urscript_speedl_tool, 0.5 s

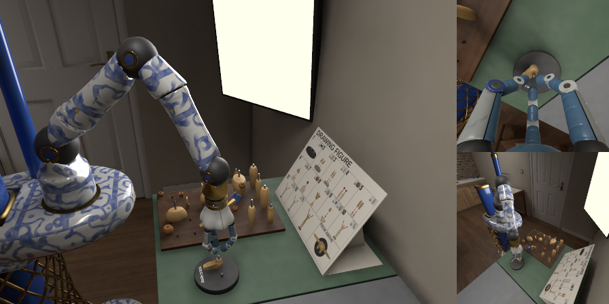R -43 735 765, 0 100 0, 38 0 -93, 14, tips 0 -15 147, 12 7 147, -13 7 146. Base. Camera 828, -1 49 87, 100 2 0

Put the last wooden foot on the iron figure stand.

speedl(in_tool([0.033, -0.134, -0.029, -0.01, 0.01, -0.96]), a=5)
rq_move(175)
set_thumb([0.000, -0.017, 0.000])
set_index([0.015, 0.009, -0.001])
set_middle([-0.014, 0.008, -0.001])
set_base([0.000, 0.000, 0.000])
